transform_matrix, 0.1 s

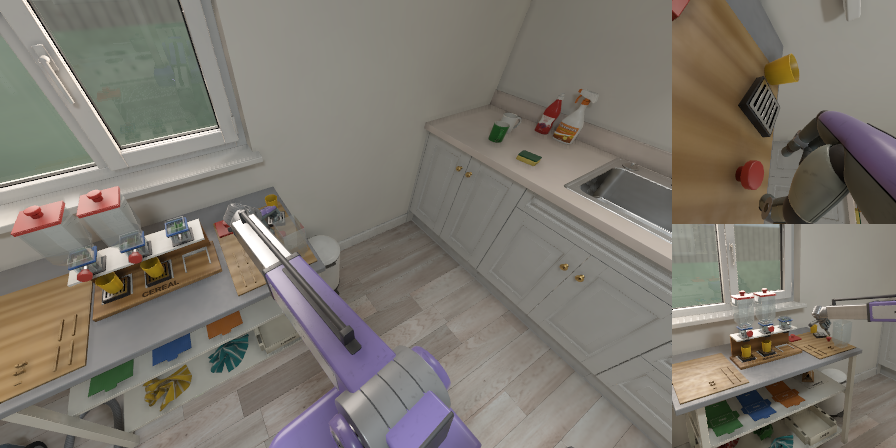R 798 -131 75, -30 -45 -84, 80 -60 3, 29, tips 15 14 122, 15 80 123, 6 36 87, -9 32 78, -18 32 70. Base. Camera 24 124 874, 58 -41 -71, -58 -82 0
matrix: 0.518 0.800 -0.302 0.798 0.665 -0.599 -0.447 -0.131 -0.538 0.031 -0.842 0.075; gripper: 0.029; thumb: 0.015 0.014 0.122; index: 0.015 0.080 0.123; middle: 0.006 0.036 0.087; ring: -0.009 0.032 0.078; little: -0.018 0.032 0.070
base: 0.000 0.000 0.000

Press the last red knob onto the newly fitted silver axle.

matrix: 0.482 0.812 -0.330 0.796 0.666 -0.584 -0.465 -0.136 -0.570 0.004 -0.822 0.058; index: 0.015 0.081 0.123; little: -0.017 0.032 0.071
